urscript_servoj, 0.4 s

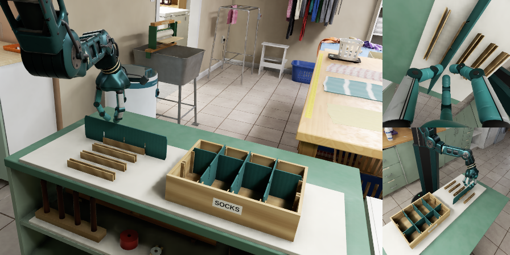R joints -79 23 68 -15 -54 -156, 201 478 115, 0 0 -100, -51 -86 0, 16, tips 0 -16 153, 14 8 152, -14 8 152. Torso joints 844. Base. Camera 259 -479 524, 18 89 -41, 98 -15 9
servoj([-1.3709, 0.3944, 1.1941, -0.2678, -0.9379, -2.7190])
rq_move(227)
set_thumb([0.000, -0.016, 0.153])
set_index([0.014, 0.008, 0.152])
set_middle([-0.014, 0.008, 0.152])
set_torso([0.844])
set_base([0.000, 0.000, 0.0000])

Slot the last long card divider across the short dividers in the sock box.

servoj([-1.3690, 0.3980, 1.1088, -0.2923, -0.8534, -2.6783])
rq_move(242)
set_thumb([0.000, -0.011, 0.153])
set_index([0.010, 0.006, 0.152])
set_middle([-0.011, 0.006, 0.152])
set_base([0.000, 0.000, 0.0001])
